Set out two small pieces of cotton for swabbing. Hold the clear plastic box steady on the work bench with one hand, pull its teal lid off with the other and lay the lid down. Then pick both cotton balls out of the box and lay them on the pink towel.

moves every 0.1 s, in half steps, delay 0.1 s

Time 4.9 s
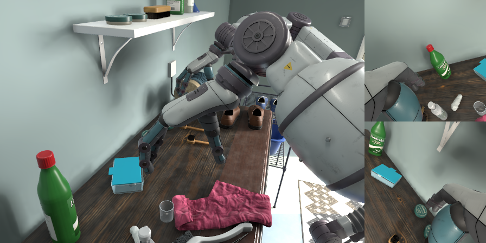C527 R519593496500600500401500486119t521486652i530630654m506630655e637535571 L505575352500600500599500513119t522514652i530370654m506370654e601574280

hold
Li499500500m500502500
Li497500500m500524498
Li494500500m500554482
Li493500499m502568454
Lm503551448
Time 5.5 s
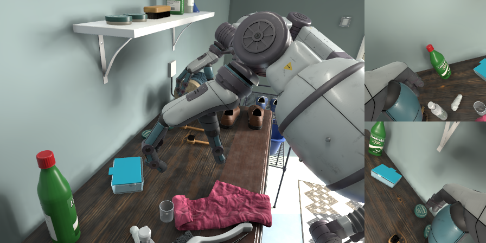C527 R519593496500600500401500486119t521486652i530630654m506630655e637535571 L505575352500600500599500513096t522514652i524371653m506422637e601574280

Lm502523461
hold
Lm500502492
Lm500500494
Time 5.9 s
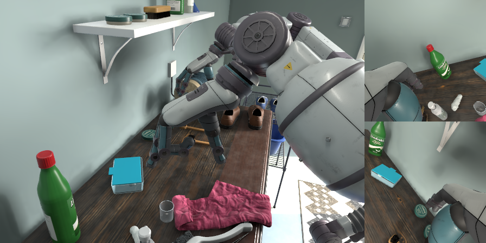C527 R519593496500600500401500486119t521486652i530630654m506630655e637535571 L505575352499600500599500513083t522514652i522375654m508446598e601574280

Rt500498500i500503499m500501500
Rt500490496i500512494m500507496
Rt499481489i500523486m500517489
Rt502475483i500525481m500520485
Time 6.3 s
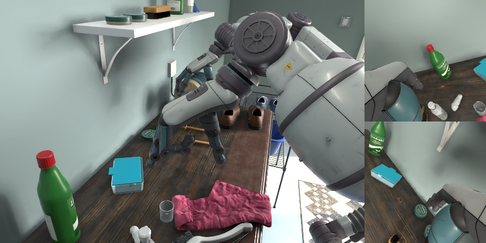C527 R519593496500600500401500486119t521477648i530639650m506637651e637535571 L505575352499600500599500513084t522514652i522375654m508445593e601574280

Rt503478482i500520481m500519484
Rt501486488
Rt497494493m500510491
Rt498498497
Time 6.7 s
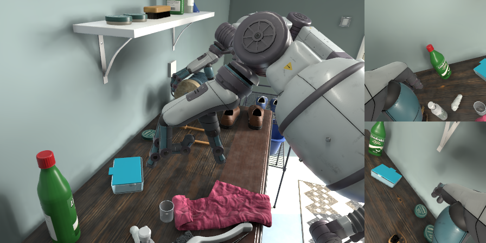C527 R519593496500600500401500486119t522456631i530659631m506656635e637535571 L505575352499600500599500513084t522514652i522375654m508445593e601574280

Rt499500499m500502499 Li499501500
R495502495t501504503i500496504m500495505 L495504505502498500500t500497501i499504500
R486506488498500500500t500507507i500493507m500491509 L486510514506496497500t500493501i500507500
R474512477t500510510i500490510m500489510 L473520526510492497500t500490501i500507499
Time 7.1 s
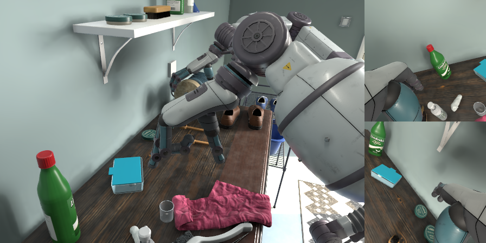C527 R518594495500600500401500486119t521459633i530656634m506655637e635534570 L504575353500600502599500514078t522511653i521381656m508445593e600574281

R465520469496500499500t500511509i500489510m500488510 L461530538515488494500t500489501i500507499
R456524460494498499500t500511508i500488509m500488509 L450538548519484493500t500490500i500507499
R449526455494498499500t500509506i500493505m500495504 L445542552521482493500t500490500i500508500
R444526452494500501500t500506504i500494504m500495503 L446542556521480493500t500489500i500510500
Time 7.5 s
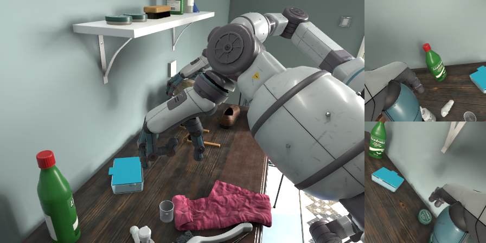C527 R510598487501600497401501485119t521472644i530643645m506642648e626528563 L495582363504599515597492524059t522498653i522390655m508445593e593578289

R444526450492500501500t500504502i500496503 L446542556521480493500t500489500i500511500e467522549
R444528450492500501500t500503501 L446542556521482493500t500489500i500511500e469518549
R444528450492498501500t500501501i500497502m500498501 L446542556521482495500t499490500i500511500
R444528450492500499500t500508502i500489504m500494502 L446544556521480495500t500490500i501511500
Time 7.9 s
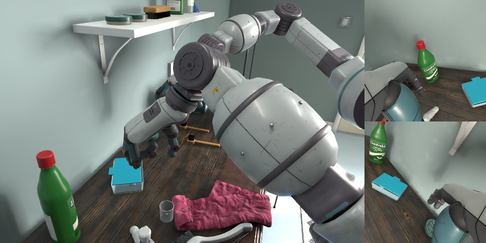C527 R499604476502600492401501484119t521477646i530639648m506639649e613525553 L483591375507595530592482535040t522485653i522404655m508445593e585582300

R444526450492500499500t500498499i500499500m500501500 L445544554521480493500t500491500i501511500
R444526450492500501500t500499500m500502500 L446542556521480493500t500491500i500505500
R444526452494498501500t500497499 L446542556521482495500t500491500i500504500
R444528452492498501500 L446542556521482495500t500492498i501510498m500500499
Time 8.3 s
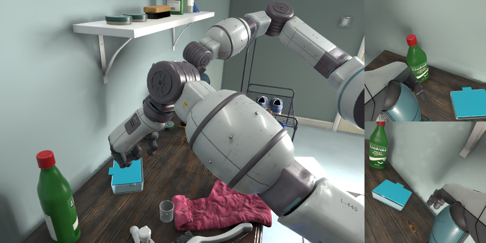C527 R487609466503599487401501484119t521477647i530638648m506639650e601525544 L472599387507589545585471543025t521474653i522412655m508445593e579588312

R444528450492500501500i500501500 L445542554521480495500t500501500i500502500m501500500
R444528450492500501500 L446544556521480493500t500501500e480516559
R444526450494500501500 L448544556521480493500t500498500i500501500e481514561
R444526452494500501500 L446542556521480495500t501483496i502515496m500500497e483514563
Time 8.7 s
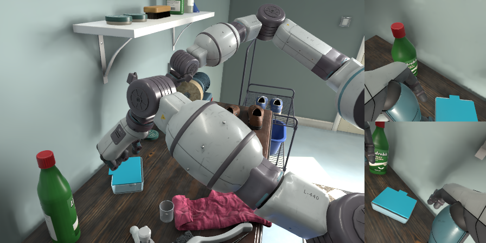C527 R476615455504598483401501483119t521478647i530639648m506640650e590529534 L461608399505580559577459549022t521472653i523416655m509445593e575591325

R444526452492500501500e450532459 L448542558521480495500t500499500i500499500m499500500
R444528452492500501500e449554469 L448542556521480495500t500502501i499494501
R444530452492500501500e448556465 L448544556523480493500
R447528455494500501500e455554466 L449544554521480493500m500500501
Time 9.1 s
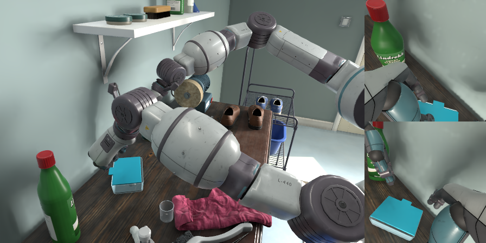C527 R465620444505597478401501483119t521478647i530639648m506640650e579538526 L450616411501570572568447551019t521469653i523415654m508445593e571593340

R453522458494498501500e461552471 L453538551520482495500
R465516469e471544478 L461528540514486498500
R474512477496500501500 L472520530510490499500
R486506486 L484508516506492499500
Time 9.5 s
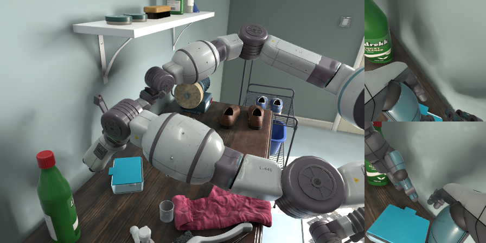C527 R457624437505597475402501482119t521478647i530639648m506640650e572547520 L442622420496561579561439551020t521470653i523414655m508445593e569592355

R495504495 L495504505
L498500500
hold
hold
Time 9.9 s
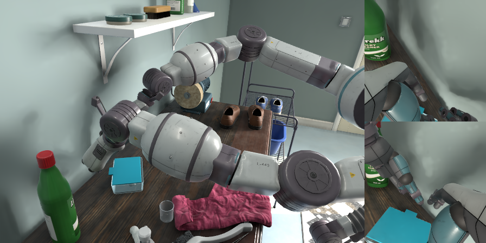C527 R456625436505597475402500482119t521478647i530639648m506640650e572547519 L441623421494560579560438551020t521470653i523414655m508445593e569592356

R500510498 L500508500
R499526490e493514495 L500522500
R500542486e490534499 L500538502
R500550488e490538501 L500548502
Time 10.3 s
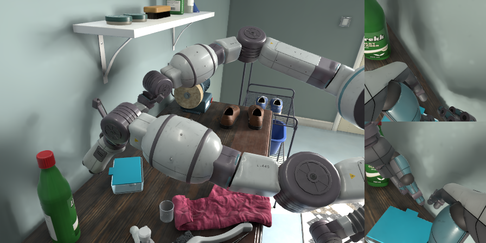C527 R456629434505597475402500482119t521478647i530639648m506640650e571550519 L441627421494561579560438551020t521470653i523414655m508445593e570594356

R499550492e490532497 L500550502
R499546494 L500542502
R501544496 L504538501
R502540498 L504532501
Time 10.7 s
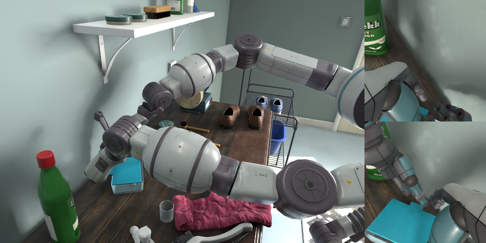C527 R456639433505597475402500482119t521478647i530639648m506640650e569556518 L441636422494561579560438551020t521470653i523414655m508445593e570599356

R500528500 L502522500
R500514500
L500500500
hold
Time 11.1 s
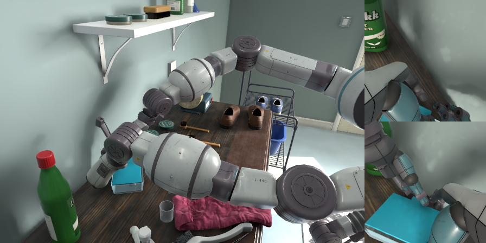C527 R456642433505597474402500482119t521478647i530639648m506640650e568557518 L441639422494561579560438551020t521470653i523414655m508445593e571601356

Rt500499500m500499500 L500500500
Rt500503502i500496502m500495502 L502502500
Rt500504503i500495503m500494503 L504502501
Rt500505503i500495503m500495503 L508500501
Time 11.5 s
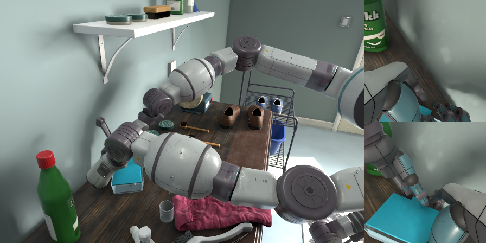C527 R456642433505597475402500482119t521479648i530636650m506636651e568557518 L442639422494561579560438551020t521470653i523414655m508445593e571602355

Rt500504503i500496503m500496503 L508498501
Rt500504502i500495502m500496502 L508500501
Rt500505503i500494503m500495502 L508500501
Rt500507502i500494502m500495501 L508502503
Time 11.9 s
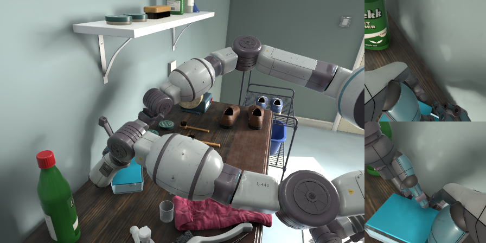C527 R456642433505597475402500482119t521484651i530630653m506631654e568557518 L443639422494561579560438551020t521470653i523414655m508445593e571604353

Ri500497501m500495500 L508500503
Rt500505502i500498501m500495500 L510500503
Rt500506501i500496500m500495500 L510500503
Rt500505500i500494500m500495500 L508502501
